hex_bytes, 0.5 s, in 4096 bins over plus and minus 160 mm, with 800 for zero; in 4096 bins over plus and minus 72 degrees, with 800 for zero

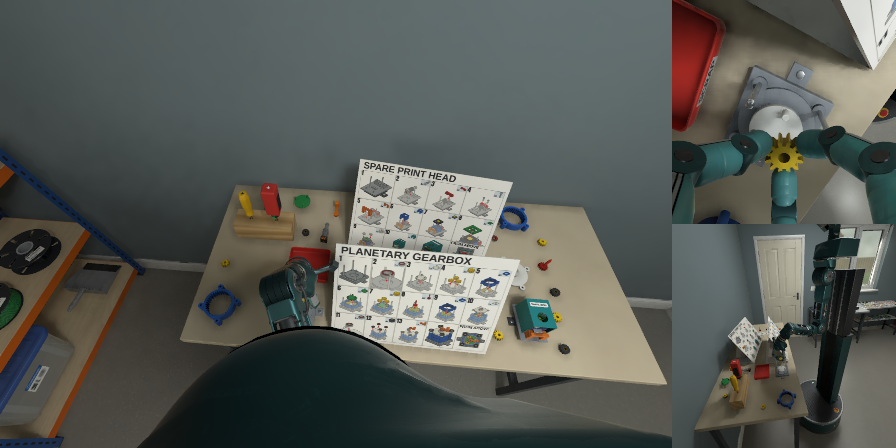R -90 761 288, 1 100 1, -16 1 -99, 20, tips 0 -18 152, 16 9 152, -16 9 152. Base. Camera 873, 0 82 57, 100 0 0

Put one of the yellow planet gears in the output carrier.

818810A3F8007F9789F5F80080080080080080D8018007FF7FE800801
